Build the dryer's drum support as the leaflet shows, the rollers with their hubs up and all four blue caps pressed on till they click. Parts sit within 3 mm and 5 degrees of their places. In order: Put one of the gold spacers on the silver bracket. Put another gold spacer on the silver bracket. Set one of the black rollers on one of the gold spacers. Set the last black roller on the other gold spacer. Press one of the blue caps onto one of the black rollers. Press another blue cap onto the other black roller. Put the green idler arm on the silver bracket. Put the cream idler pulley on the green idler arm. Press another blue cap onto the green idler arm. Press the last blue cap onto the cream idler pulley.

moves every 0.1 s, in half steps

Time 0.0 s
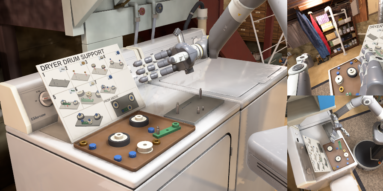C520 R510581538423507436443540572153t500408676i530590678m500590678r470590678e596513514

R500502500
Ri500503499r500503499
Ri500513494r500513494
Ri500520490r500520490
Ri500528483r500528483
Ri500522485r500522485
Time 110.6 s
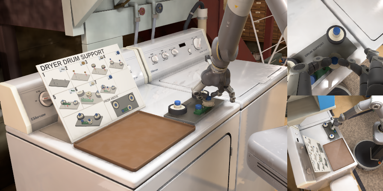C520 R566631593491584553598498520016t500478658i530597675m500518660r470597675e580500492

R501520498t500505498i500499501m500491496r500499501
R501516498m500490496
R501510498t500506498i500498501m500489496
R501504498t500507498m500488495r500499501
R501502498m500487494r500499500
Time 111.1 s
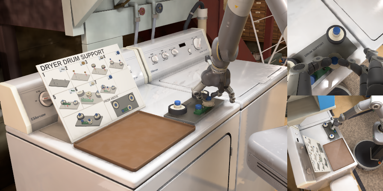C520 R566631593491585553598498520016t500478658i530595676m500518660r470596676e580500492

Rt500508497
Rr500499500
hold
Rt500506497m500490495
Rt500502499m500497498
Rt500499500m500501500
Rt500497500m500502500
Rt500496500m500504500
Rt500495500m500505500
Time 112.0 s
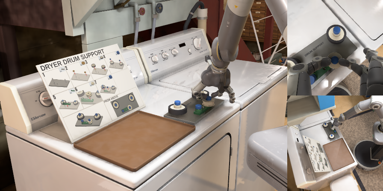C520 R566632593491585552598498520021t500476658i530595676m500520660r470595676e580500492

R502500501t500493500i500514492m500508500r500514493
R500484500499498502500t500495500i500520489r500520489
R501466498501492503500i500520488r500522486
R504448495503482503500i500517488r500516489
R512440492505474504500i500511491r500511491
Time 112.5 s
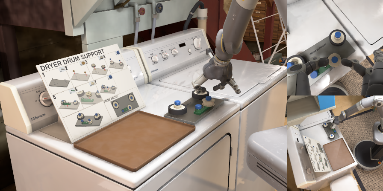C520 R566622592485584553596499529034t500470658i530619662m500527660r470620661e585496488

R520438484505470504500i500508494r500506495e575464462
R523438475505468504500r500502498
R528442464507468505500
R535448458507468505500r500505496
R533460464504474506500
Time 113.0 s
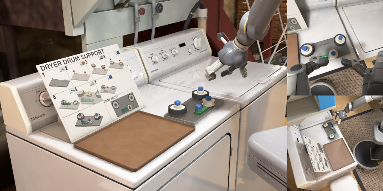C520 R573607585469580551585499553034t500470658i530624657m500528660r470621660e605487476

R522472473502480505500
R508488486
Ri500500499
R500504500
Ri500501499
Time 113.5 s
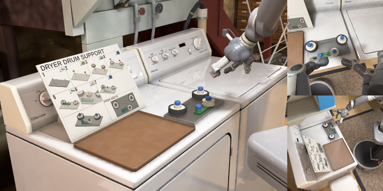C520 R575603581462579549580500561034t500470658i530624657m500528660r470625657e608486472

hold
hold
hold
hold
hold
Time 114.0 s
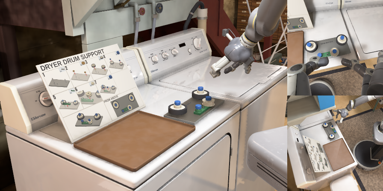C520 R576603581462579549580500561034t500470658i530625657m500528660r470625657e608486472

hold
hold
hold
hold
hold
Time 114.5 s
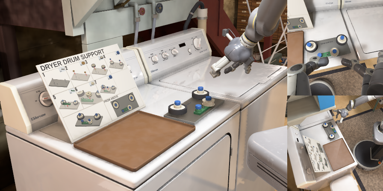C520 R576603581462579549580500561034t500470658i530625657m500528660r470625657e608486472

done
